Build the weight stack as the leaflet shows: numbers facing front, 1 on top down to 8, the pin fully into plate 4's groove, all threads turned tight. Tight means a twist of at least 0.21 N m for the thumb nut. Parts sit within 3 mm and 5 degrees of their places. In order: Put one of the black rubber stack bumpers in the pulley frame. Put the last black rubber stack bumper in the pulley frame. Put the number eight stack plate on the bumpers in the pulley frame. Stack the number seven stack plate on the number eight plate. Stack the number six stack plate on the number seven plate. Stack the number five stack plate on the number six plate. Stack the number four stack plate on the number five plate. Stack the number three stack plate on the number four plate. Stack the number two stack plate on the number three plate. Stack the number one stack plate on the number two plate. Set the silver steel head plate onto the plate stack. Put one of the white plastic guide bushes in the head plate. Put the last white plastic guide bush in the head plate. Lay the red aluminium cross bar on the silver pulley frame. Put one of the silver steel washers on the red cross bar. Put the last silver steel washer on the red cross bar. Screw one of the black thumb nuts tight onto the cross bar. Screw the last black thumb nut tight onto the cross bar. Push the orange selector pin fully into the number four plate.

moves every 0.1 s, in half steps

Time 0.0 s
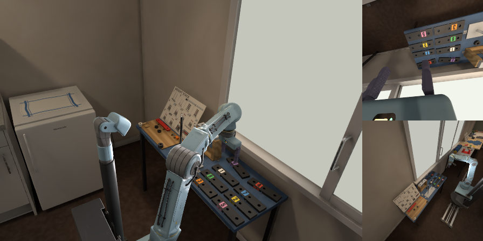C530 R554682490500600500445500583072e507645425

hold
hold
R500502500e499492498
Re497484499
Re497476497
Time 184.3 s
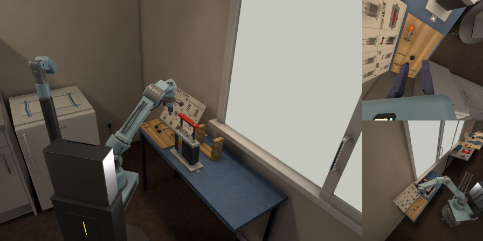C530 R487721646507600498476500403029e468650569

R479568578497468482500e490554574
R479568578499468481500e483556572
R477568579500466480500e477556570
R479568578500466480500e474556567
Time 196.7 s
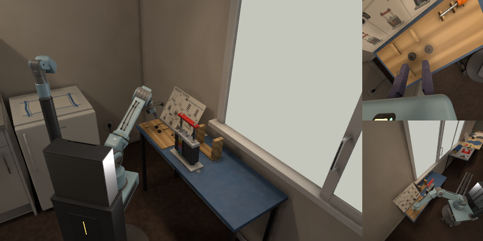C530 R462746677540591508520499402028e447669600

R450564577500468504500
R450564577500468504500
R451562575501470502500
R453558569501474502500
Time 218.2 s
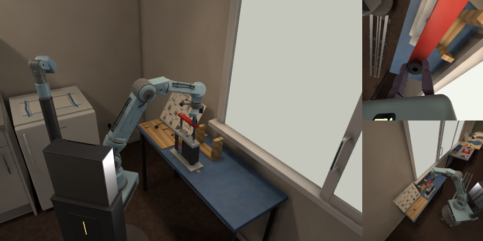C530 R527698584500600501537499593028e460631542

R517500489500608500500
R514500488500610500500
R511498485500610500500
R508498484500612500500
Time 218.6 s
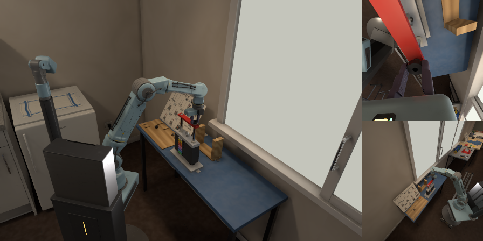C530 R530698582500600500593499537028e458632546

R506498482500610500500e495500509
R502498484500608500500e494498507
R499498483500608500500
R496498484500608500500
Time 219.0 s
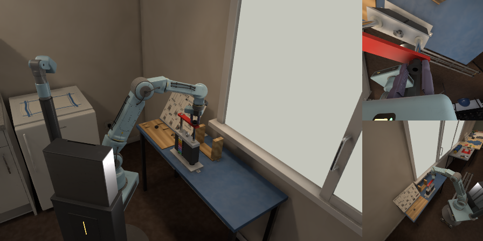C530 R530698580500600500591500458028e456631548

R494498485500610500500
R491498489500610500500
R490498491500608500500
R491498493500596500500
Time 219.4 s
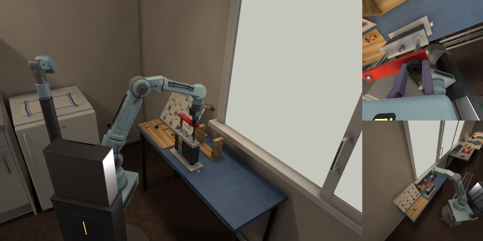C530 R528698578500600500532500405028e452631551

R494498496500556500500
hold
hold
R501498493500500500511
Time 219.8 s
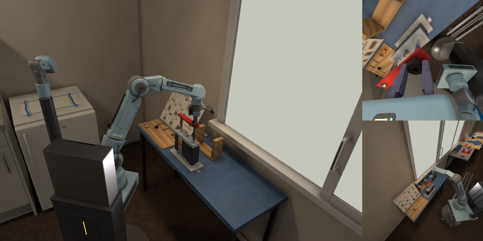C530 R527698577500600500507500400028e451631553

R502498488500492500500
R508498492500454500500e510498483
R514500503500416500500e520502481
R516500508500398500500e524504484
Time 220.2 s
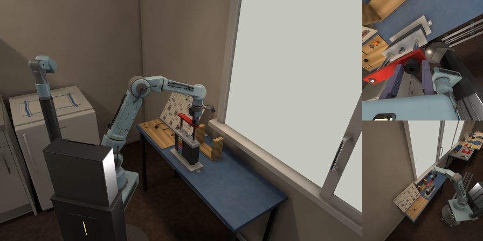C530 R529698576500600500538500408040e453631550

R515502511500392500500
R512502512500390500500
R509500516500390500500
R505500517500390500500
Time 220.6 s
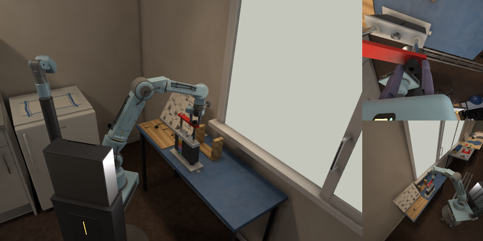C530 R531698579501600500593499464040e457632547

R503500518498388501500
R499500518498388501500
R495500519501388502500
R492500516501388502500
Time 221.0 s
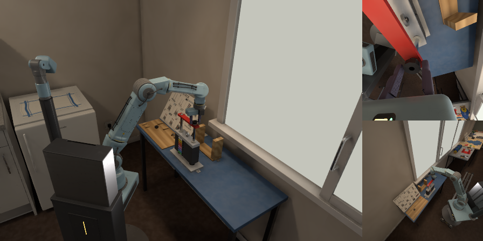C530 R531698583500600500589500545040e460633546

R488500514500388500500e508498482
R485500511500390500500e504496479
R483500507500388500500e500494480
R481500506500386500500e499494481
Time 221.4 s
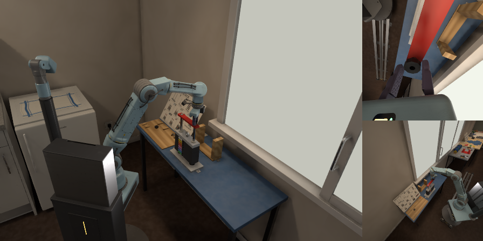C530 R528698585500600500525500597040e461632542

R481500501500388500500
R483500496500392500500
R482500492500394500500
R485500489500394500500
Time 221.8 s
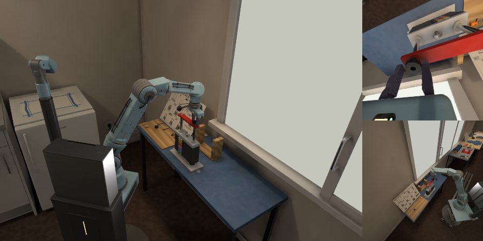C530 R525698585500600500455500590040e460630537

R488500488500392500500
R492500486500396500500
R493500483500398500500
R497500482500398500500e506498472
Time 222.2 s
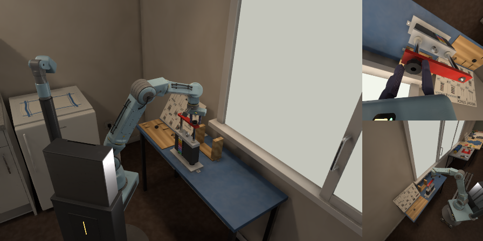C530 R522698582500600500402500521040e459629533

R499500483500400500500e509500470
R504500483500398500500
R507500486500398500500
R510500487500400500500
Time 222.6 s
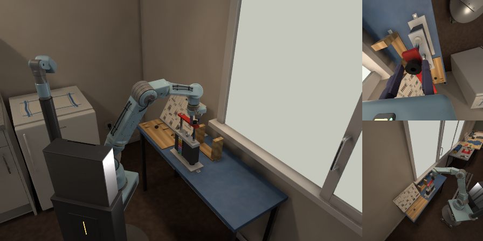C530 R523698578500600500415500447040e462629527

R512500486500400500500
R513500490501398502500
R515500494501400502500
R516502496500398500500
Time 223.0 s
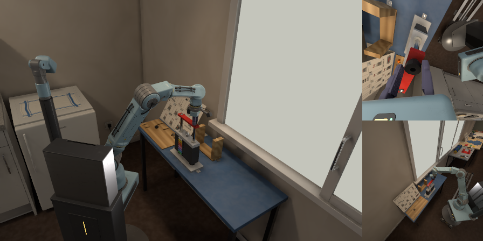C530 R525698576500600500465500406040e465631523

R512500497500424500500
R506500500500466500500
hold
hold
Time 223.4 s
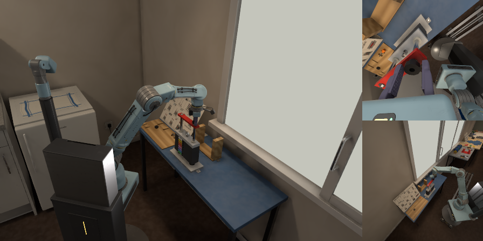C530 R527698576500600500508500400040e467632522

R500500500500502500491
R500500504e506504498
R499500509500500500461
R500500504
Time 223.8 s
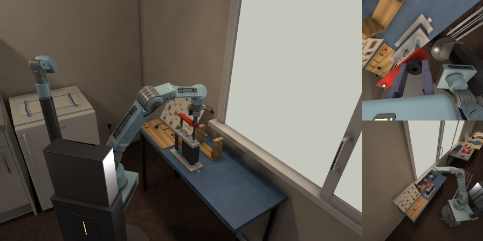C530 R527698577500600500508500400030e468633522

hold
hold
R499500498500508500500
R495500498500544500500
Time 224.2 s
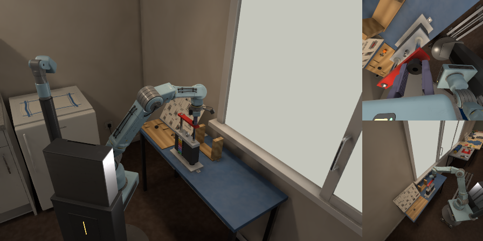C530 R527698577500600500506500400028e468633522

R489500500500582500500
R488500503500598500500
R489500505500602500500
R490500508500602500500
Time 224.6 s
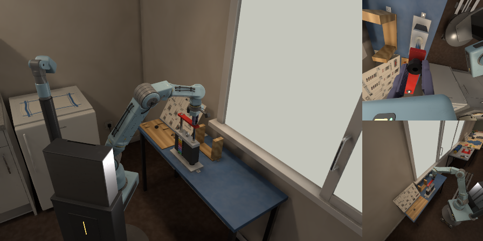C530 R525698578500600500442500419028e464631526

R493500509500602500500
R494500511500604500500e492496516
R496500512500604500500
R499500513500602500500
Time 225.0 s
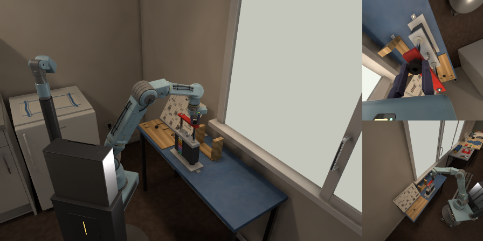C530 R523698580500600500402500482028e461630530

R504500514500602500500
R505500513500602500500
R510500513500606500500
R512500512500606500500
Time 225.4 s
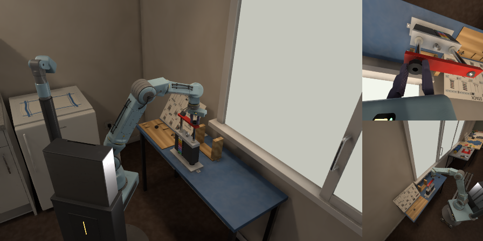C530 R523698583500600500417500556028e460630535

R515500509500606500500
R516500506500606500500e507508517
R515500505500584500500
R512500502500554500500
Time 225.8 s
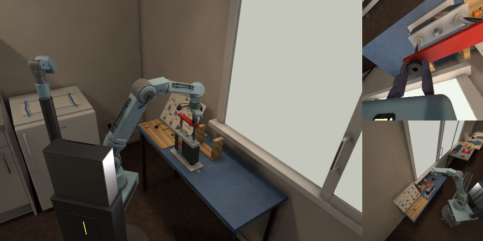C530 R525698584500600500476500597028e460631538

R511500500500540500500
R510500498500536500500
R510500498500534500500
R510500498500534500500
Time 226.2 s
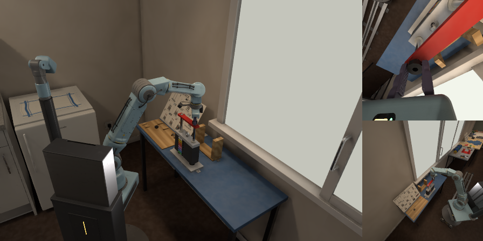C530 R526698584500600500504500600028e460631540

R512500497500556500500
R516500496500586500500
R516500491500604500500
R517500489500610500500
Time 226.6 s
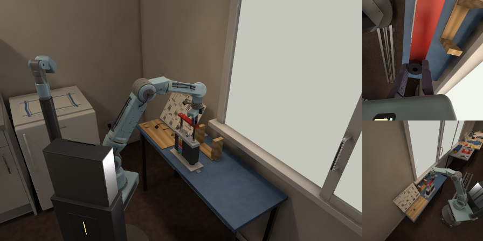C530 R528698584500600500558500581028e459632543

R514500486500614500500
R511500485500614500500e498500510
R508500482500610500500e496500506
R503500481500610500500e491498510
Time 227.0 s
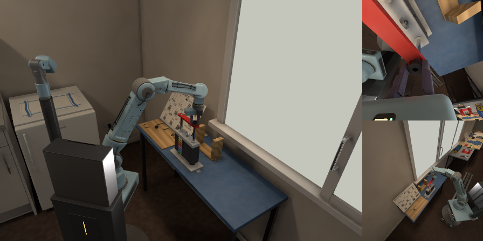C530 R530698582500600501599500511028e458632546

R502500484500592500500e491498510
R501500487500562500500e494498507
R501500491500544500500e495500504
R499500492500536500500e496500502
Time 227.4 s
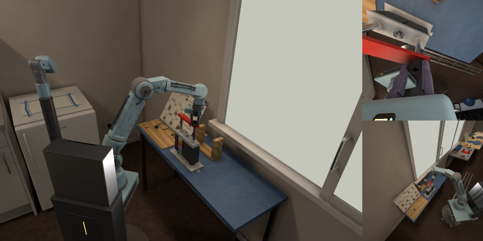C530 R530698580500600501591500459028e456631548

R499500492500536500500
R499498492500536500500
R498498490500546500500
R494498490500574500500
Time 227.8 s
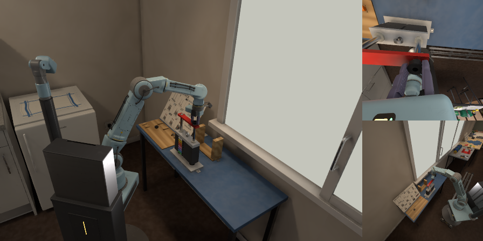C530 R529698579500600501578500438028e455631549

R491498489500598500500
R488498492500606500500
R489498494500596500500
R492498497500558500500
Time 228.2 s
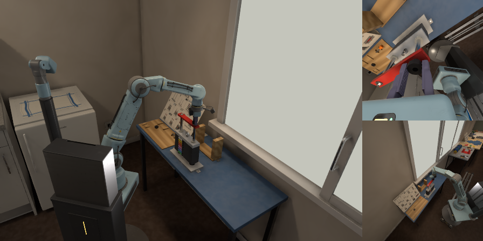C530 R527698577500600501519500402028e451631552

hold
R499498498
R499498498500500500500
R500498496500500500511
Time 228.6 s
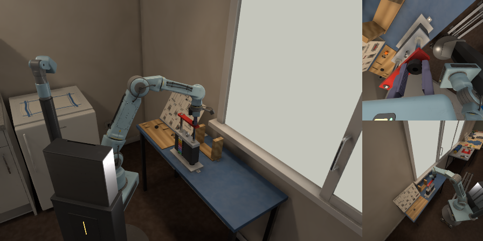C530 R527698577500600500502500400028e451631553

R499498492
R500498489500490500500
R507500497500452500500
R516502502498412501500
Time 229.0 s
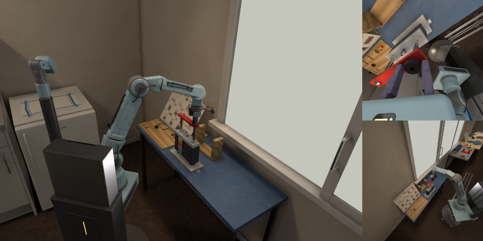C530 R528698576500600500527500404040e451631552

R518502506498396501500
R515500511501394502500
R512500512501392502500
R511502515500390500500
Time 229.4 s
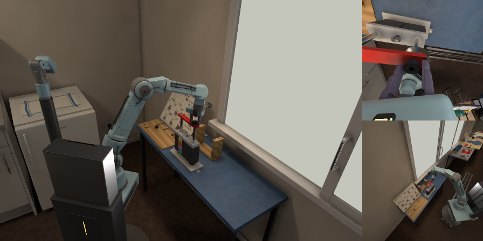C530 R531698578500600500588500452040e456632549

R505500517500388500500
R504500520500388500500
R500500520500388500500
R494500518500388500500e512500482
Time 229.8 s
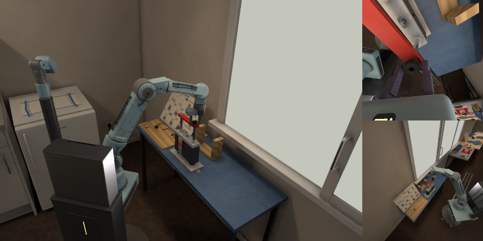C530 R531698582500600500597500524040e459633547

R491498515500390500500e511498480
R490500513501390502500
R486502512501390502500
R482500510500388500500
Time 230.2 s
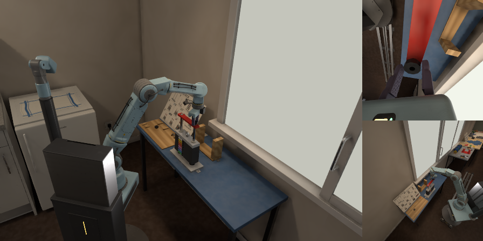C530 R529698585500600500538500592040e461632543

R483498505500388500500
R481500501500390500500
R483502496500390500500
R482500492500392500500
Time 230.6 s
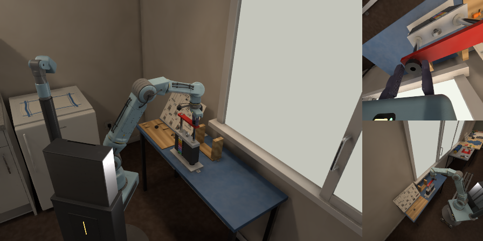C530 R525698585500600500458500591040e460631540

R485500491500392500500
R486500488500396500500e501494471
R490500487500396500500
R493500483500398500500
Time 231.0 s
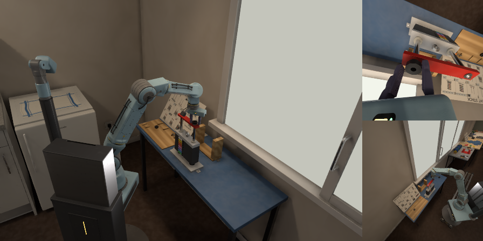C530 R522698582500600500406500534040e460629534

R496500484500398500500
R499500483501398502500
R503500481501398502500
R506500484502398499500
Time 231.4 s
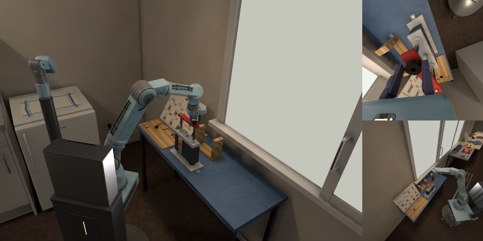C530 R522698579500600500408500460040e460629529

R509500485502400499500
R512500486500398500500e520508474
R515500489500398500500
R517500493500398500500
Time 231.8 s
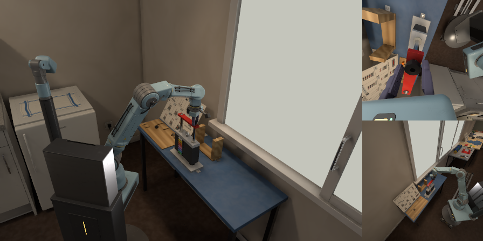C530 R525698576500600500461500408040e464630524

R516500496500400500500
R512502497500428500500
R506500498500468500500
hold
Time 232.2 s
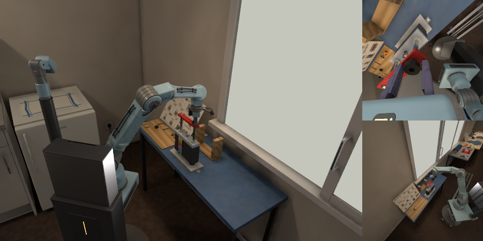C530 R527698576501600500503500400040e467632522

hold
R500500506501502502491
R498500512501502502460
hold
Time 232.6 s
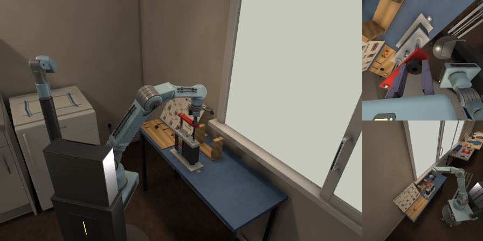C530 R527698577500600500502500400029e467633523

hold
hold
R499502498500506500500
R496502500500542500500
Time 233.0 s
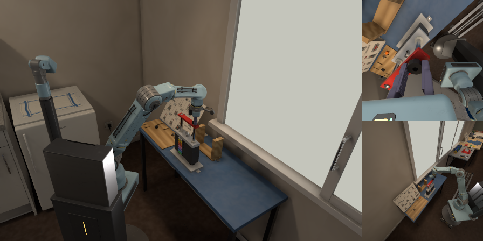C530 R527698577500600501501501400028e467633523

R489502500498580501500
R488502503498598501500
R489502505497602499500
R490502508498602501500e486494514
